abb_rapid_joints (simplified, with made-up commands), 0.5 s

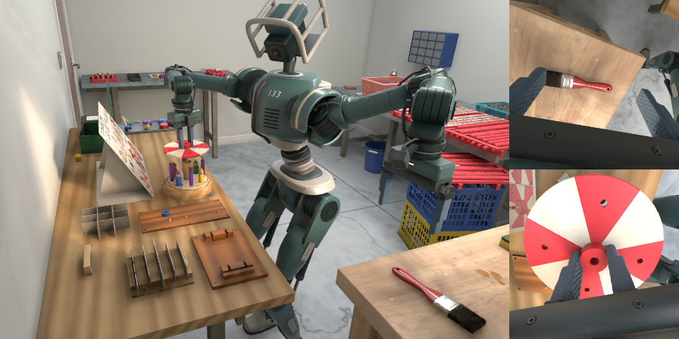R joints 96 43 -86 123 -81 95 -25, 357 -139 184, -2 -1 -100, -97 -25 2, 29. L joints 40 125 -47 81 -64 92 147, 197 670 285, 0 0 -100, 0 -100 0, 110. Torso joints 412. Base. Camera 776 1058 642, -47 -79 -40, -87 50 3
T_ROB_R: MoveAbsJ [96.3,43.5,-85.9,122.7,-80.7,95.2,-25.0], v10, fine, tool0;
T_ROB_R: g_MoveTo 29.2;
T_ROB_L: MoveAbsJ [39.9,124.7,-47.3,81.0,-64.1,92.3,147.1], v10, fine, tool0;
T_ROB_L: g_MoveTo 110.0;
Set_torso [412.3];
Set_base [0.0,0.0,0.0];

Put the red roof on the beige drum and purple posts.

T_ROB_R: MoveAbsJ [95.4,43.5,-86.5,123.0,-81.9,94.5,-24.9], v20, fine, tool0;
T_ROB_R: g_MoveTo 0.2;
Set_base [-0.2,-0.2,0.0];
